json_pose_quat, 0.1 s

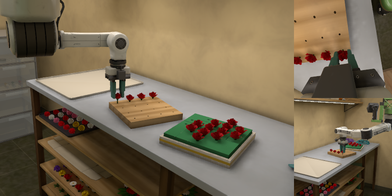R 762 198 68, 0 0 -100, -96 27 0, 29. Base. Camera 9 -755 484, 66 67 -33, 73 -69 4
{"arm": {"position": [0.762, 0.198, 0.068], "rotation": [0.002, 0.604, -0.797, 0.000], "gripper": 0.029}, "base": [0.000, 0.000, 0.000]}

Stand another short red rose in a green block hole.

{"arm": {"position": [0.764, 0.192, 0.096], "rotation": [0.002, 0.605, -0.796, 0.000], "gripper": 0.028}}
